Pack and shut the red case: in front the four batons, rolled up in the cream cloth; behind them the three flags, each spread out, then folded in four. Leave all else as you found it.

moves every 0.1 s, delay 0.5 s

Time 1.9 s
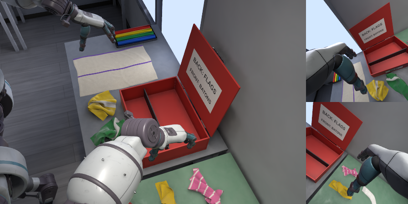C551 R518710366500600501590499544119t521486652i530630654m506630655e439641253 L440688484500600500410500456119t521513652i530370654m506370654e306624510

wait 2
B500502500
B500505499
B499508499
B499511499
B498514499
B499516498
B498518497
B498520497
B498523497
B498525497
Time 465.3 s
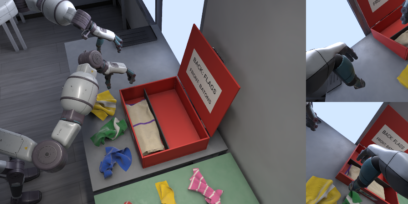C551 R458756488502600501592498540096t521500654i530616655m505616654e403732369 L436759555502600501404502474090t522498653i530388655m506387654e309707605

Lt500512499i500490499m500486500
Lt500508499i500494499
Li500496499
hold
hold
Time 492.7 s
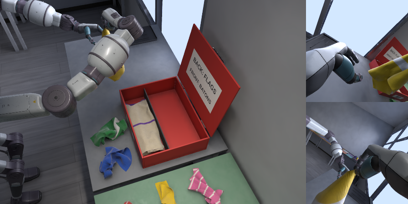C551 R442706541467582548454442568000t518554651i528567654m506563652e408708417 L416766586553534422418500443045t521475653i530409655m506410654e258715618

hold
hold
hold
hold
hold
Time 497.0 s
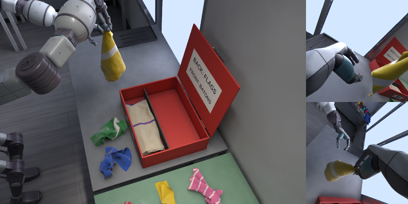C551 R442710541526596488493514599000t519555651i528568655m506563652e402666415 L416766586553534422418500443045t521475653i530409655m506410654e258715618

hold
hold
hold
hold
hold
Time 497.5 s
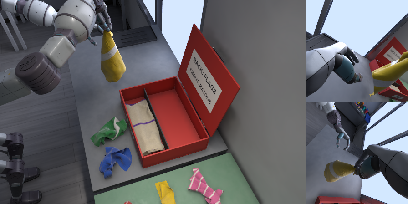C551 R442710541527596488493514599000t519555651i528568655m506563652e402666415 L416766586553534422418500443045t521475653i530409655m506410654e258715618

hold
hold
hold
R500498500501500500500 L500503494500499500500t500497500i500503500m500502500
R500495500 L500507487499498499500m500501500
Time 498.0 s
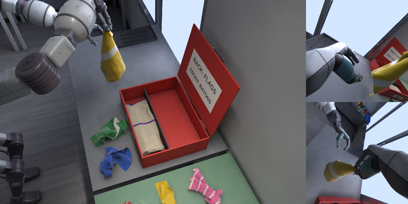C551 R442710541527596488493514599000t519555651i528568655m506563652e402666415 L416766586553534422418500443045t521475653i530409655m506410654e258715618

R500494500502500500500 L499510483498498498500t501488498i500508498m500504499
R500494500 L499510483498497498500t500498500i500502500m500502500
R500494500502500501500 L499509484498497498500t500495499i500504499
R500494500 L499509484498497498500t501488497i500509498m500504499
R500494499501500500500 L499509485497497498500t500501500i500499500m500500501
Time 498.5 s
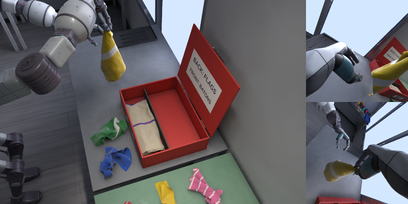C551 R442709541527596489493513599000t519555651i528568655m506563652e402666415 L416767584554533423418500443041t521473653i529411655m506411654e257717618

R500495499501500500500 L500508485t499506501m500500501
R500494500502500500500 L500508484498498499500t499509502
R500495500 L500507485498497498500
R500495499502500500500 L499510484498497498500e492541487
R500494499 L499509484498497498500e493542485
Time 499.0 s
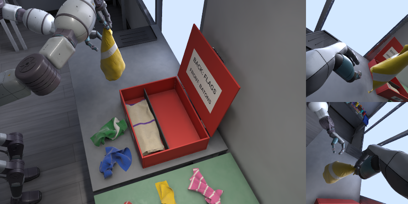C551 R441706541526596492492511599000t519555651i528568655m506563652e402666413 L416771576559529425421501439023t522461651i529420653m506415654e254731615

R500494499502500500500 L500509484498497498500e494540484
R500494500 L500509484497497498500e495538484
R500494500502500500500 L500509484497497498500e495538483
R500495500 L500510484498497498500e495537482
R500494500502500500500 L500509483498498498500e496536480
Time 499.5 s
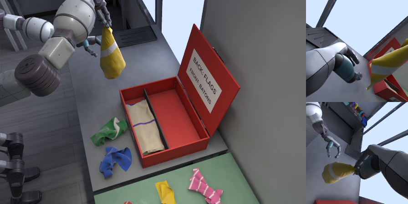C551 R441704541526596495492508599000t519555651i528568655m506563652e402665412 L416775568563525426424501435036t521470653i530414654m506413655e251747610

R500494500 L500508483498498498500e496535479
R500495500502500500500 L499509483498497498500e496534478
R500495500 L499509483498497498500e497533478
R500494499502500500500 L500509484498497498500
R500494499 L500509484498497499500
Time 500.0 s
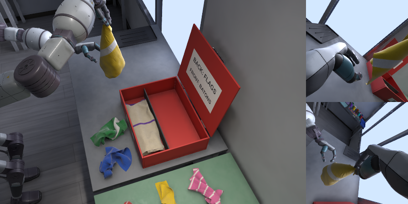C551 R441701541526596498492505600000t519555651i528567655m506563652e402665411 L416779561567521429427501432036t521470653i530414654m506413655e249765602

R500494500502500501500 L500509484498497498500
R500494500 L500508483498497498500
R500496500 L500507487
hold
hold
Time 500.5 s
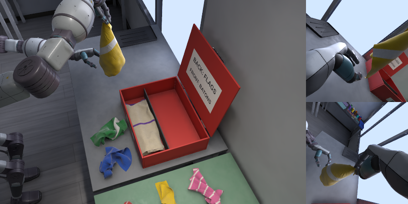C551 R442698541526596500492502600000t519555651i528567655m506563652e402665409 L416783553571517431430500428036t521470653i530414654m506413655e247781591

hold
hold
hold
hold
hold
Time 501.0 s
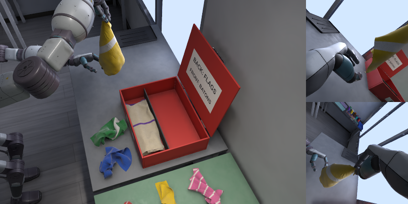C551 R441696541526597501492501600000t519555651i528567655m506563652e402665409 L416786548573514433432500426036t521470653i529414654m506414655e247790584

hold
L502499496499497499500t500502500i500498500m500498499
L504498492499494499500
L505498488499493499500
L506496489499492498500
L506497489498492498500
L506498489498492498500
L505497490499492499500
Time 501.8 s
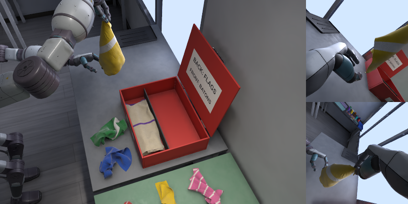C551 R441696541526597501492501600000t519555651i528567655m506563652e402665409 L417786547574513434434500425037t521471653i530413654m506413654e247794579

L506497489499493499500
L507497491499495499500
L509500492
L510500495
L510500495
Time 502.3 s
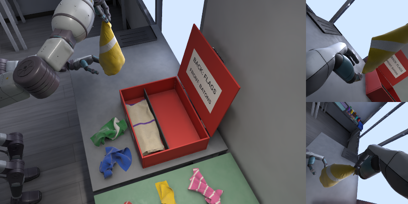C551 R441696541526597501492501600000t519555651i528567655m506563652e402665409 L420784542582510444444500417039t521472653i530412654m506412654e250809559

L509500495
L509501493
L510501493e510501497
L510500494
L510499495
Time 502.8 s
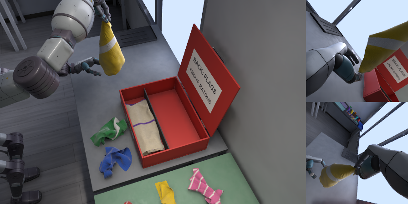C551 R441696541526597501492501600000t519555651i528567655m506563652e402665409 L424783539586509449449500414039t521472653i530412654m506412654e255814550

L509500495
hold
hold
L500500500
Lt500497500i500502500m500502500
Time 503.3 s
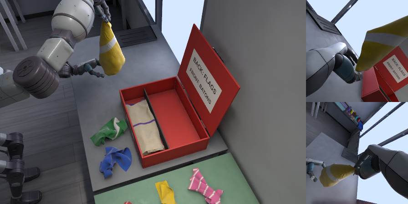C551 R441696541526597501492501600000t519555651i528567655m506563652e402665409 L429783536586508449449500414039t521472653i530412654m506412654e261815548

Lt500495500i500503500m500504500
Li500503500
Lt500496500i500503500m500504500
Lt500497500i500503500m500504500
Lt500497500i500503500m500504500
Lt500497500i500503500m500504500
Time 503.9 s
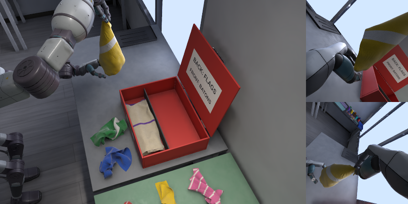C551 R441696541526597501492501600000t519555651i528567655m506563652e402665409 L431783535586509449449500414037t521470653i530413654m506413654e262815548

Lt500497500i500503500m500504500
Lt500497500i500503500m500504500
Lt500497500i500503500m500504500
Lt500496500i500503500m500504500
Li500504500m500504500
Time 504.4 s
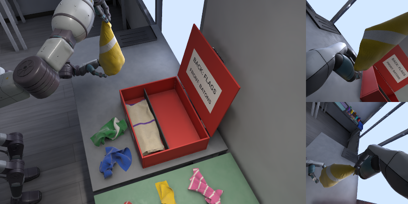C551 R441696541526597501492501600000t519555651i528567655m506563652e402665409 L431783535586509449449500414025t521465653i529418654m506419654e262815548

Lt500496500m500504500
Lt500496500i500504500m500504500
Li500504500m500504500
Lt500496500i500504500m500504500
Lt500496500i500504500m500504500
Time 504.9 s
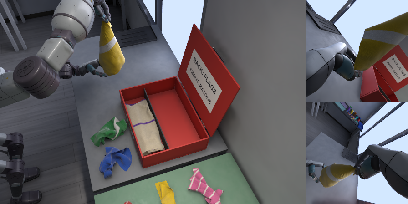C551 R441696541526597501492501600000t519555651i528567655m506563652e402665409 L431783535586509449449500414015t522460653i529423654m506425654e262815548

Lt500496500i500504500m500504500
Lt500496500i500504500m500504500
Lt500496500i500504500m500504500
Lt500496500i500505500m500505500
Lt500495500i500506500
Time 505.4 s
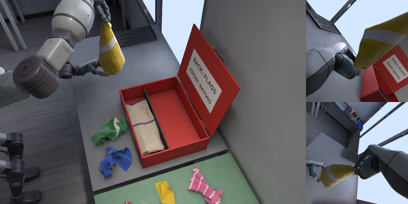C551 R441696541526597501492501600000t519555651i528567655m506563652e402665409 L431783535586509449449500414003t522454653i529429654m506432654e262815548

Lt500493499i500507499
Lt500490497i500507498m500503499
Lt502478492i499515494m501507497
Lt503468486i499521490m501510494
Lt504465485i499523489m501511494
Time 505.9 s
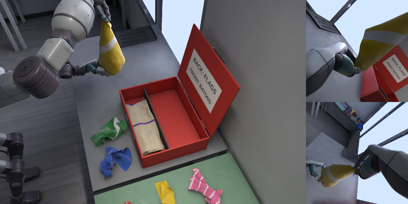C551 R441696541526597501492501600000t519555651i528567655m506563652e402665409 L431783535586509449449500414000t522452654i529433655m506438655e262815548

Lt504466485
hold
Li499523490
hold
hold
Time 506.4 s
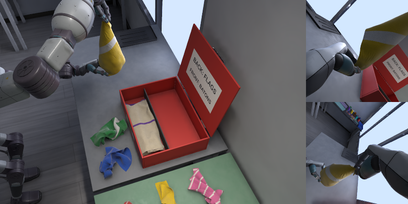C551 R441696541526597501492501600000t519555651i528567655m506563652e402665409 L431783535586509449449500414000t521449654i529434655m506440654e262815548

hold
hold
hold
hold
hold
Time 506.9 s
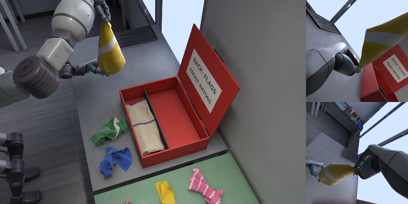C551 R441696541526597501492501600000t519555651i528567655m506563652e402665409 L431783535586509449449500414000t521449654i529435655m506441654e262815548

hold
hold
hold
hold
hold
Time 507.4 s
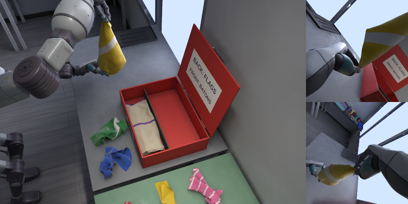C551 R441696541526597501492501600000t519555651i528567655m506563652e402665409 L431783535586509449449500414000t521449654i529435655m506441654e262815548

hold
hold
R502502498501502501500 L499499505502501501500
R504503496502504502500e500498493 L499497511504502502500
R505505494503506502500 L499496517505502503500
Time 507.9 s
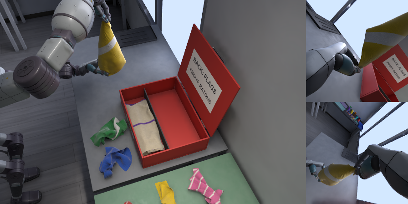C551 R441696541526597501492501600000t519555651i528567655m506563652e402665409 L431783535586509449449500414000t521449654i529435655m506441654e262815548

R505504494503506502500 L499496518505503504500
R505506493503507503500 L498496518506503505500
R506506493503507504500 L498495519506503505500
R506507493503508504500 L498495520507503505500e499469543
R507507493503508504500 L499494522507504505500e499465545
R507506492503508504500 L499494523508504505500e499462545
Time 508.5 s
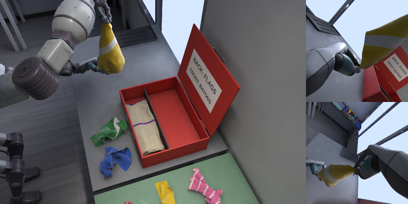C551 R443697540524597503498498600000t519555651i528567655m506563652e402665406 L430782539584514448447502415000t521449654i529435655m506441654e262809558

R508506492503509504500 L498495523508504506500e499461542
R508506491504509504500 L498495524508504506500
R507507492504509504500 L498494524508505507500
R508509491504510504500 L498494525509505507500
R508509491504510505500 L499492526509505507500
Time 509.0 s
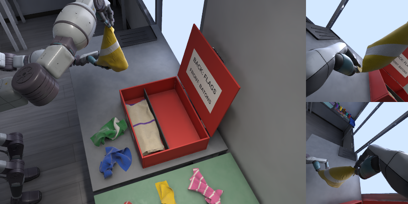C551 R446701536518598505511493599000t519555651i528568655m506563652e403666400 L429780549580526446442507419000t521449654i529434655m506441654e261794579

R508510492504510505500 L499492525509505507500
R508511492504510505500e500501489 L499490525509505507500
R508513492504511505500e499499489 L499490525510505507500
R507513492504511505500 L499488526510505507500
R507515492504511505500 L500488525510505508500
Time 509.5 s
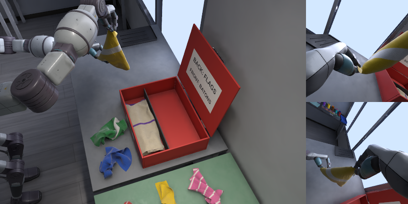C551 R449705532512599509528488595000t519554651i528568655m506563652e404668394 L428779561572543445435512425000t521448654i529434656m506441654e261773597

R507514493505511505500 L501486524510505508500e506460516
R506516494505511505500i501479491 L501486523510505507500e507465512
R506517495504511505500 L501486523510505507500
R505517496504511505500 L501485521509505507500
R505518496504511505500t504522490i493485493 L502485521509505508500
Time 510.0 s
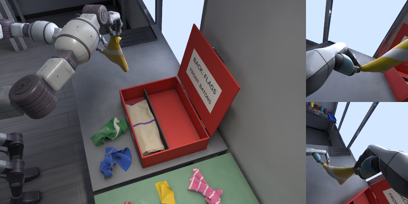C551 R453711529505599514546485588000t519554651i528568655m506563652e404669389 L427775574562559448428516432000t521448654i529434656m506441654e263752609

R505518496504511504500 L502485520509505508500
R505519497504510504500e500502496 L503484519510505507500
R504520498504510505500i498483492 L503484517510505507500
R504519499504510505500 L503483516509505507500
R503518500504510505500 L503484516509505507500
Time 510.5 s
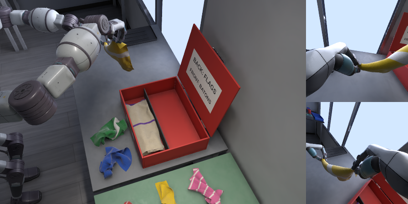C551 R456719526499598521563484576000t520557650i536561653m506564652e404671385 L427768585550574454421517441000t521448653i529434656m506441654e266738613

R503519499504510504500 L503485516509504506500
R503518500504509504500 L504485514508504506500
R502517500504509504500e502506501 L504485513508504506500
R502517500503509504500e501503502 L504485512508504506500
R502517501503509504500 L503486512508504505500
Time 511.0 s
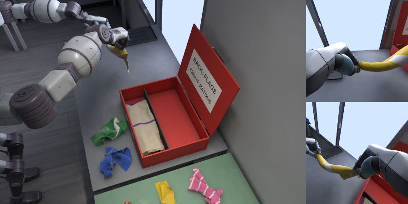C551 R458728525496596529577485562000t517557650i529564654m506566653e404674384 L428761595536586463414515451000t521447653i529434656m506441654e272732614

R501516502503508504500 L503487510507503505500e514490499
R501515502503507503500 L504487510507503505500e513488499
R501514502503507503500 L504488508506503505500
R501514501503507503500 L503489507506503504500
R501512502502506502500 L503489506505503504500
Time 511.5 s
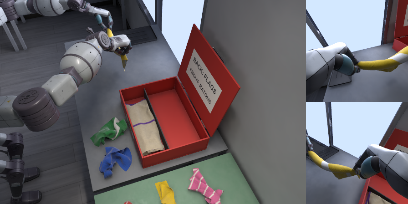C551 R459737525494593535587487548000t517557650i529565654m506566653e405677384 L429754602525593474410513459000t521447653i530434656m506441654e280728613

R501510502502505502500 L502491506505502503500
R500506502 L501494504503501502500
hold
hold
hold
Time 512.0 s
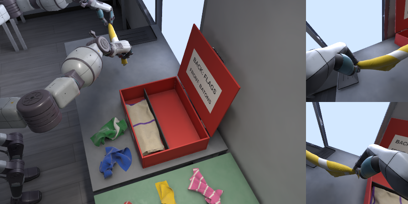C551 R460744527494591541593490536000t517557650i529565654m506566653e406681385 L431748607517597483407510465000t521447653i530434656m506441654e286723613

hold
hold
hold
hold
hold
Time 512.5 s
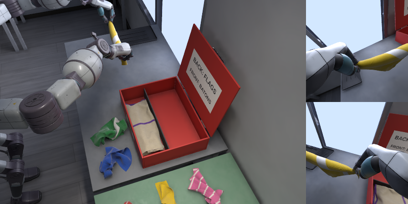C551 R460746527494590543594491533000t517557650i529565654m506566653e407683385 L431746608514598486406509467000t521447653i530434656m506441653e287723612

hold
R506508502498500499500e501501507 L506508502501500499500
R512516504497500497500e502503513 L512516504
R514522506496500496500e502505514 L515523505501500498500
R512522505497500496500e502506512 L513523504502500498500
R508521504497500496500 L508523503502500498500
R503521502497500496500 L503521501502500498500
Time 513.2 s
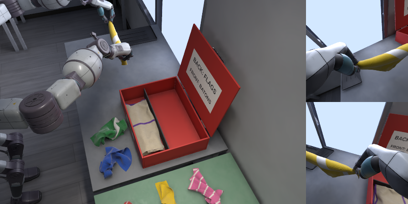C551 R460747527494591542594491533000t517557650i529565654m506566653e407683386 L432747608515598487406509467000t521447653i530434656m506441653e288723612

R499522500496500496500 L498522500502500498500
R495524499496500496500 L495524498502500498500
R492524498497500496500e501507503 L493524498502500497500
R490524498497500496500 L491524497
R488521497497500496500 L489522496501500498500
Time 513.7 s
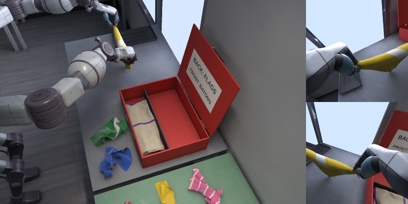C551 R466758529500593536593487534000t517557650i529565654m506566653e408686392 L437758610517598489406513467000t521447653i530434656m506441653e290727611

R486523496496501496500 L487523495501500498500
R487521496496501496500 L486521495502500498500
R486520496496500496500e501505503 L486519495502500498500
R485518496496500496500 L486519494501500498500e483505504
R484518495496500497500 L484519494501500498500
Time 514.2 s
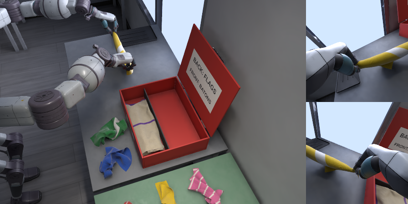C551 R462769528506595531592483536000t517557650i529565654m506566653e409691394 L434770609521597492407517467000t521447653i530434656m506441653e284731611

R484516495497500496500 L484515495502500498500
R483518494496500496500 L483518494502500498500
R483518495496500496500 L484518494
R483517496496500497500e500505505 L484518494501499498500
R483518495497501497500e500505505 L483517495501499498500
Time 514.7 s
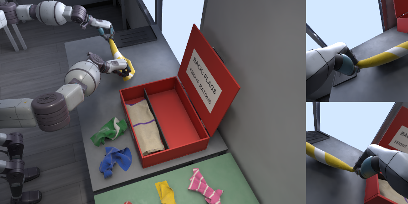C551 R455779526513596525591479536000t517557650i529565654m506566653e409694395 L427780606525597494408521468000t521447653i530434656m506441653e275734613

R482517495498500497500e501508502 L483518493502500498500
R482519493499500497500e501512499 L482518494
R483517493e501512495 L482517494501500499500
R484512494501499498500e500509495 L483512494501500498500
R480518493501499498500e500513496 L481518493501500498500
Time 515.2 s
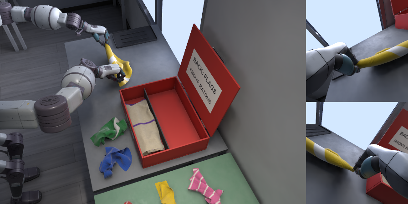C551 R447788523519596519589475537000t517557650i529565654m506566653e409698396 L419788604528596497409526468000t521447653i530434656m506441653e266735614

R481514494e500511495 L482515493502500498500
R480514493501499498500e500511495 L480515494502500498500
R480515492500499498500e500512495 L480515493501500498500
R480512493501499498500e499512498 L480511493501499498500
R479512493501499498500e499513498 L480511493502499498500
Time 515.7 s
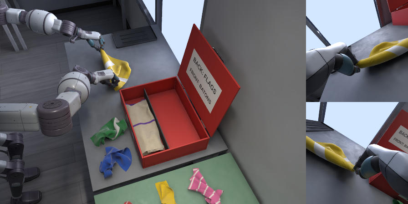C551 R438796520523595519588471538000t517557650i529565654m506566653e410704394 L410796600531595499410529468000t521447653i530434656m506441653e257737614

R481512493e499513498 L480512493
R487508496e500507499 L487508495
R496503499500500499500e500502500 L495502498500500499500
hold
R500500500500500500500
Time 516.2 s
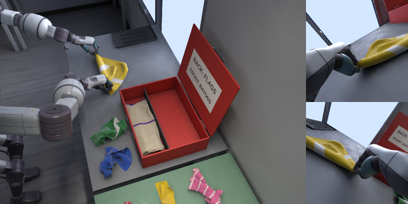C551 R428803516527594521586467539000t517557650i529565654m506566653e409710392 L400803597534594502411533468000t521447653i530434656m506441653e248736614

hold
hold
hold
Lt504470487i499522490m501507496
Lt503482492i500511495m500500498
